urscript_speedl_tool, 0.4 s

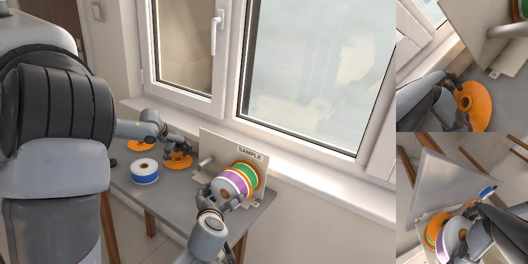R 91 557 616, 64 0 77, -67 48 57, 96, tips 17 -12 122, 28 98 125, 6 102 124, -17 95 121. L -76 665 962, -1 100 -1, -82 -1 -57, 30, tips 17 -14 109, 27 -78 109, 6 -44 75, -13 -41 66. Camera 684, 1 49 87, 100 -2 0

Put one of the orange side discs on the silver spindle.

speedl(in_tool([0.000, 0.000, 0.000, 0.00, 0.00, 0.00]), a=5) # right
rq_move(42) # right
set_thumb([0.000, 0.000, 0.000]) # right
set_index([0.000, 0.000, 0.000]) # right
set_middle([0.000, 0.000, 0.000]) # right
set_ring([0.000, 0.000, 0.000]) # right
speedl(in_tool([-0.004, -0.007, 0.018, 0.00, 0.00, 0.00]), a=5) # left
rq_move(175) # left
set_thumb([0.000, 0.000, 0.000]) # left
set_index([0.000, 0.000, 0.000]) # left
set_middle([0.000, 0.000, 0.000]) # left
set_ring([0.000, 0.000, 0.000]) # left
